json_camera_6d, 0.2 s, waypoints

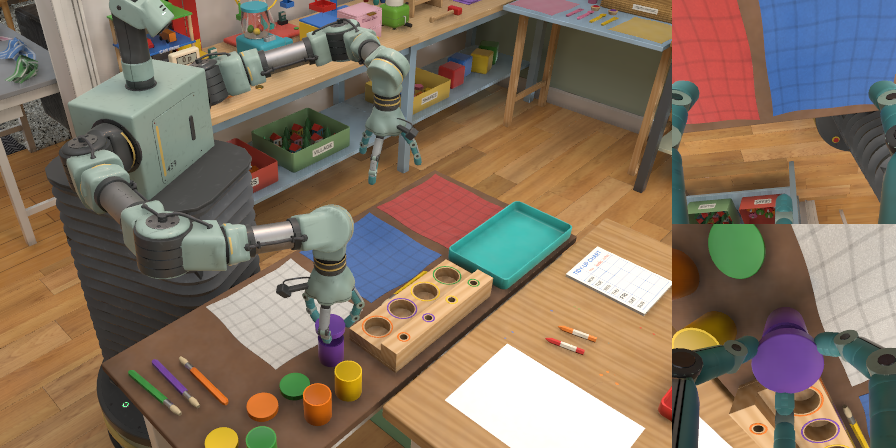R -10 198 1283, 0 81 59, 21 -57 79, 52, tips 0 -31 146, 32 18 146, -29 17 146. L 117 -149 1582, 1 81 59, -40 54 -74, 142, tips 0 82 147, 71 -41 147, -71 -41 147. Base. Camera 1009, -1 -81 -59
{"right": {"position": [-0.010, 0.198, 1.283], "rotation": [-0.977, -0.121, 0.175, 0.213, -0.574, 0.791], "gripper": 0.052, "thumb": [0.000, -0.031, 0.146], "index": [0.032, 0.018, 0.146], "middle": [-0.029, 0.017, 0.146]}, "left": {"position": [0.117, -0.149, 1.582], "rotation": [0.918, 0.227, -0.324, -0.396, 0.540, -0.743], "gripper": 0.142, "thumb": [0.000, 0.082, 0.147], "index": [0.071, -0.041, 0.147], "middle": [-0.071, -0.041, 0.147]}, "base": [0.000, 0.000, 0.000]}

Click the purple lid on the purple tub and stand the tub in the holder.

{"right": {"position": [-0.010, 0.210, 1.290], "rotation": [-0.977, -0.120, 0.176, 0.213, -0.574, 0.790], "gripper": 0.037, "thumb": [0.000, -0.009, 0.137], "index": [0.001, 0.001, 0.132], "middle": [0.000, 0.003, 0.132]}, "left": {"position": [0.117, -0.149, 1.582], "rotation": [0.918, 0.226, -0.325, -0.396, 0.540, -0.742], "gripper": 0.142, "thumb": [0.000, 0.082, 0.147], "index": [0.071, -0.041, 0.147], "middle": [-0.071, -0.041, 0.147]}, "base": [0.000, 0.000, 0.000]}
